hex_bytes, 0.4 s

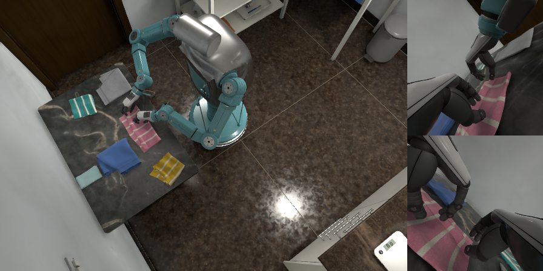R -493 1618 795, -29 91 -28, -66 -41 -63, 20, tips 15 29 124, 21 65 126, 4 64 125. L -410 1618 736, -35 94 1, 94 35 -3, 20, tips 15 -29 124, 21 -64 126, 4 -65 125. Base. Camera 2409, -3 93 37, 100 3 0

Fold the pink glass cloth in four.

7E28AC84F800800800C9A80080080080080080080080080092F74E8487FA8FAAA6C88800800800800800800800800800800800800
